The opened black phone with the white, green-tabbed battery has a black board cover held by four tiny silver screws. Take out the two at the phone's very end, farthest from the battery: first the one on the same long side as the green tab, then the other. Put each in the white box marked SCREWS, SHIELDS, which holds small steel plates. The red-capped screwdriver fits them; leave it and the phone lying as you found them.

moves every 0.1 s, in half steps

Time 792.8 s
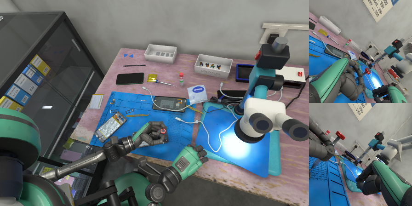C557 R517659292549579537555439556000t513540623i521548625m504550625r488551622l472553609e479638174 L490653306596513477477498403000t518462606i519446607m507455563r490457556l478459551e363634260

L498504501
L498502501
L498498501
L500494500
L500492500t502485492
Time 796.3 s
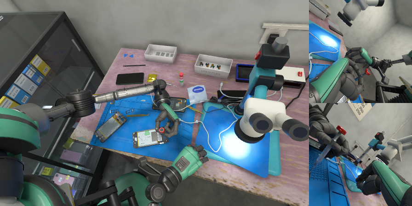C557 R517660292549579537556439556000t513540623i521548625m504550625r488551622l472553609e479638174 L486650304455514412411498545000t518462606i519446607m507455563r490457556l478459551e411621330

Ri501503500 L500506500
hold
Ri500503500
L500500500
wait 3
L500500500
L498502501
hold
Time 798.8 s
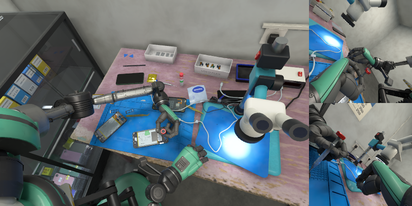C557 R517659292549579537555439556000t513540623i521548625m504550625r488551622l472553609e479638174 L487652303462514409408499538000t519462606i519446607m507455563r490457556l478459551e410622330

L498504501500474500500e445502509
L498504501500470500500
L498504501498468501500
L498504501498470501500
L497504500500470500500
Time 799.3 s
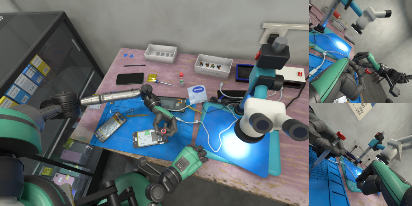C557 R517659292549579537555439556000t513540623i521548625m504550625r488551622l472553609e479638174 L488653303488514402401499512000t519462606i519446607m507455563r490457556l478459551e395623331

L497504500500470500500
Ri501503500 L497504500498470501500
Ri501503500 L498504501498468501500
Ri501503500 L498504501500468500500
Ri500503500 L497504500500470500500
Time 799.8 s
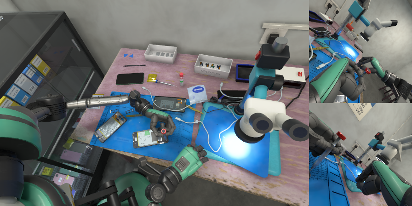C557 R517659292549579537555439556000t513540623i521548625m504550625r488551622l472553609e479638174 L488653303516514402401498484000t519462606i519446607m507455563r490457556l478459551e381622329

Ri500503500 L497504500500470500500
L497504500500470500500t501484490e457494484
L499504498499470498500
L499504498499470498500
L499504498498470501500
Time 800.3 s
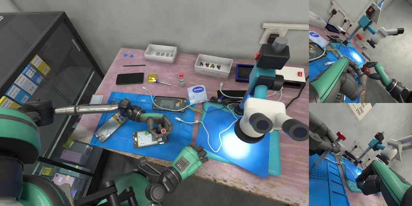C557 R517659292549579537555439556000t513540623i521548625m504550625r488551622l472553609e479638174 L489653304542514410409499458000t519462605i519446607m507455563r490457556l478459551e370622324

L497504500498470501500e463516455
L498504501500468500500
L498504501500468500500
L499504498499470498500
Ri500502500 L499504498499470498500
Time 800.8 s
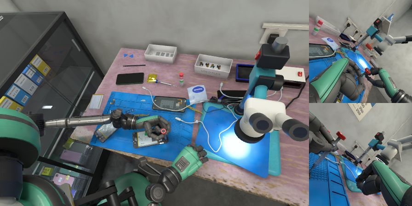C557 R517659292549579537555439556000t513540623i521548625m504550625r488551622l472553609e479638174 L490653304565514425425499434000t519462605i519446607m507455563r490457556l478459551e361626312

L497504500500470500500
L498504501498468501500
L500504500498468501500
L499504498500470500500
Ri501503500 L499504498500470500500
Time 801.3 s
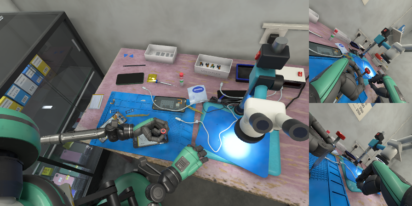C557 R517659292549579537555439556000t513540623i521548625m504550625r488551622l472553609e479638174 L490653305583514446446498416000t519462605i519446607m507455563r490457556l478459551e357630297

Ri501503500 L498504501499470498500
L497504500499470498500
Ri500503500 L499504498500468500500
L500504500500470500500
L500504500500474500500
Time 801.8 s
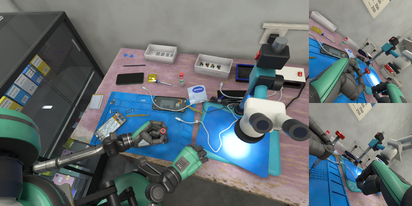C557 R517659292549579537555439556000t513540623i521548625m504550625r488551622l472553609e479638174 L490653305595514470470499404000t519462605i519446607m507455563r490457556l478459551e359634271

L498504501498480501500
L498504501498488501500
hold
hold
L500502500
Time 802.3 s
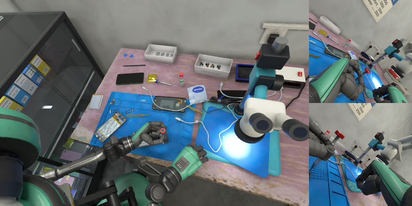C557 R517659292549579537555439556000t513540623i521548625m504550625r488551622l472553609e479638174 L490653306596514477477498403000t519462605i519446607m507455563r490457556l478459551e363634261

L500498500
L500494500
L500490500500502500500t501485491
L500488500500508500500
L500488500500516500500
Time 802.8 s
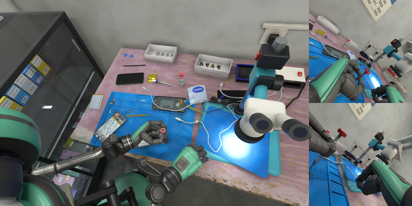C557 R517659292549579537555439556000t513540623i521548625m504550625r488551622l472553609e479638174 L490651305595514473473498404000t518462605i519446607m507455563r490457556l478459551e360634267

L501490502502528499500
L501492502500534500500
L501496502500536500500
L500498500500538500500
L500498500500538500500
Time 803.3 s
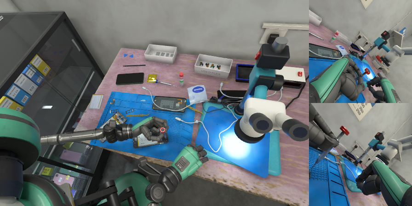C557 R517659292549579537555439556000t513540623i521548625m504550625r488551622l472553609e479638174 L490650305582514444444498417000t518462605i519446607m507455563r490457556l478459551e356629297

Ri500502500 L500500500501538502500e510470588
L500500500501536502500
L500498503500536500500
L500498503500536500500
L501500502501536502500
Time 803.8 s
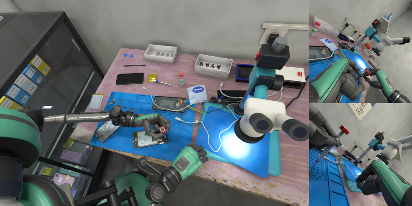C557 R517659292549579537555439556000t513540623i521548625m504550625r488551622l472553609e479638174 L489650304558514420419498441000t518462605i519446607m507455563r490457556l478459551e361623316

L502500499501538502500
L500500500500538500500
L501500502500536500500
L501500502501536502500
L500500500501536502500
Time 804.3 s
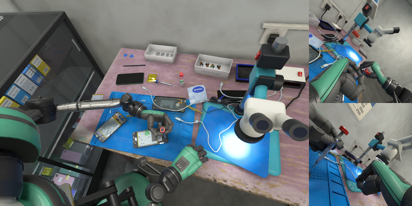C557 R517659292549579537555439556000t513540623i521548625m504550625r488551622l472553609e479638174 L488650304527514405404498472000t518462605i519446607m507455563r490457556l478459551e372621326

L500500500501536502500
Ri501503500 L500498500501536502500
Ri501503500 L502498499500538500500
Ri501503500 L502500499500538500500
Ri500503500 L503500500501536502500
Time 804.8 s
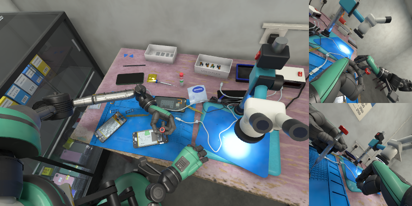C557 R517659292549579537555439556000t513540623i521548625m504550625r488551622l472553609e479638174 L487649303493513401400498507000t518462605i519446607m507455563r490457556l478459551e388622330

Ri500503500 L500498500501536502500
L500498500500536500500
L502498499500536500500
L502498499500536500500
L502502499503530500500
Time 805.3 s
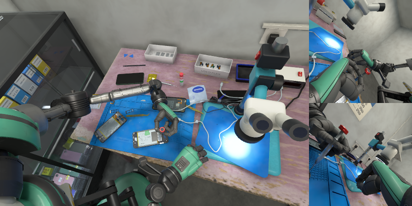C557 R517659292549579537556439556000t513540623i521548625m504550625r488551622l472553609e479638174 L486649304461513409408498540000t518462605i519446607m507455563r490457556l478459551e406622331

L500504497503520500500
L499506498500510500500
L498508501
L500506500
Ri500502500 L500502500
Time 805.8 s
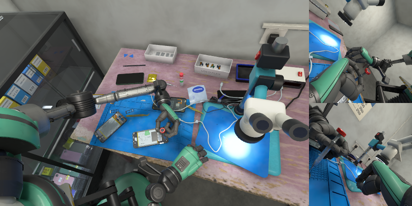C557 R517659292549579537555439556000t513540623i521548625m504550625r488551622l472553609e479638174 L486651304455513412411498546000t518462605i519446607m507455563r490457556l478459551e412622329

hold
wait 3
Ri501503500 Lt502485492i503515489
Ri501503500
hold
Ri500503500
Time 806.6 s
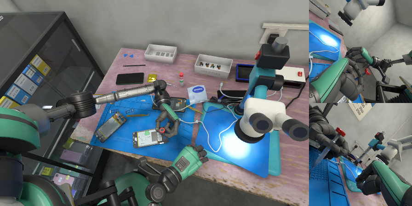C557 R517660292549579537555439556000t513540623i521548625m504550625r488551622l472553609e479638174 L486651304455513412411498545000t518462606i519446607m507455563r490457556l478459551e412622329

hold
L500502500
hold
L502502499
L502504499
L500504500
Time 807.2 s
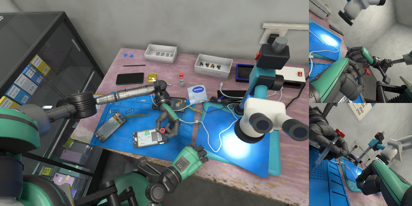C557 R517659292549579537555439556000t513540623i521548625m504550625r488551622l472553609e479638174 L486652304455513412411498545000t518462606i519446607m507455563r490457556l478459551e413622329

L500504500
hold
L499502498
L500502497
L500504497
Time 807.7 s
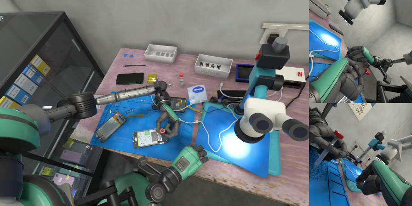C557 R517659292549579537555439556000t513540623i521548625m504550625r488551622l472553609e479638174 L486653303455513412411498545000t518462606i519446607m507455563r490457556l478459551e413622329

hold
L500502500
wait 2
L500498500
L500496500
Ri500502500 L500494500
